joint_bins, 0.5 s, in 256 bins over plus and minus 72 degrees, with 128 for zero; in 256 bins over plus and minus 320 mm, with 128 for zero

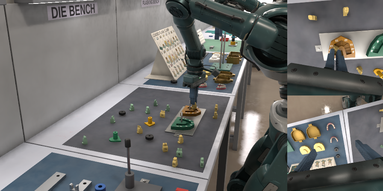R joints 157 88 -130 125 -72 111 -141, 298 -377 1140, 0 0 -100, 0 100 0, 110. L joints 112 -1 -129 109 103 -47 80, 337 -17 913, 1 0 -100, 29 96 0, 6. Torso joints 440. Base. Camera 100 1180 1355, 34 -88 -33, -93 -36 -1

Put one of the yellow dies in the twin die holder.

128 128 128 128 128 128 128 255 128 127 126 128 128 130 128 0 128 128 128 128
